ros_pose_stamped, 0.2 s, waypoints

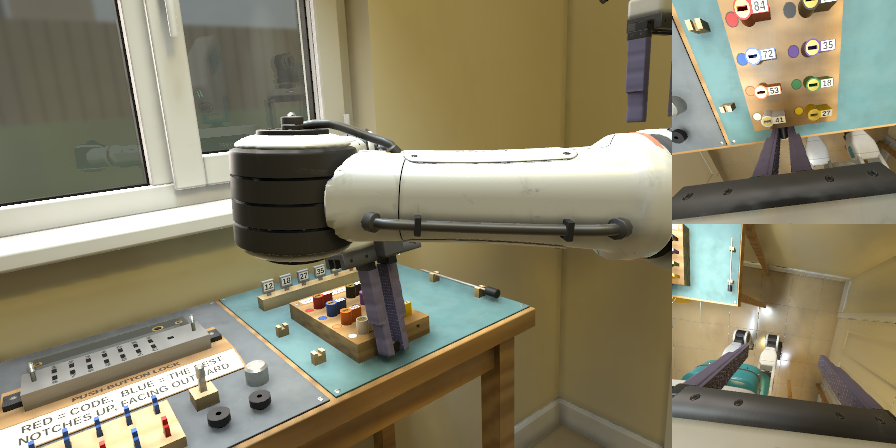R 304 -205 1145, 0 0 -100, 0 -100 0, 128. L 409 274 874, -21 0 -98, 1 -100 0, 15. Base. Camera -37 627 1174, 83 -52 -22, -55 -83 -9
right_pose: {position: {x: 0.3037, y: -0.2048, z: 1.1450}, orientation: {x: -1.000, y: 0.000, z: 0.000, w: 0.000}}
right_gripper: {position: 0.1280}
left_pose: {position: {x: 0.4086, y: 0.2743, z: 0.8745}, orientation: {x: 0.994, y: 0.005, z: -0.105, w: 0.002}}
left_gripper: {position: 0.0146}
base: {forward: 0.0000, left: 0.0000, turn_left: 0.000}

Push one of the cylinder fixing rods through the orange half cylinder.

right_pose: {position: {x: 0.3034, y: -0.2046, z: 1.1451}, orientation: {x: -1.000, y: 0.000, z: 0.000, w: 0.000}}
left_pose: {position: {x: 0.4126, y: 0.2748, z: 0.8744}, orientation: {x: 0.995, y: 0.005, z: -0.103, w: 0.001}}
left_gripper: {position: 0.0000}
base: {forward: 0.0002, left: 0.0000, turn_left: 0.000}
